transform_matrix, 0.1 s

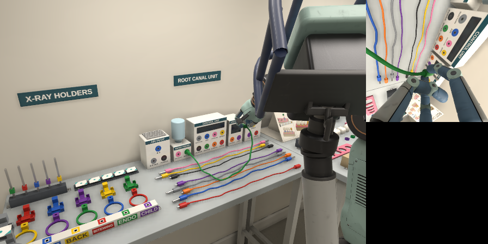R 506 -76 178, 57 -15 -81, 78 -19 59, 20, tips 0 29 102, 12 1 144, -13 2 145. Base. Camera -197 583 553, 83 -44 -36, -47 -88 -2
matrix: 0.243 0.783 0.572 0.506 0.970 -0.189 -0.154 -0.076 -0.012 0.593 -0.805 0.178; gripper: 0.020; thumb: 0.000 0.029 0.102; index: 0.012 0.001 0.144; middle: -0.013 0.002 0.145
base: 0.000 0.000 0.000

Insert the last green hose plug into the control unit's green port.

matrix: 0.071 0.808 0.585 0.532 0.997 -0.053 -0.048 -0.035 -0.008 0.587 -0.810 0.143; gripper: 0.005; index: -0.008 -0.002 0.134; middle: 0.007 -0.002 0.134
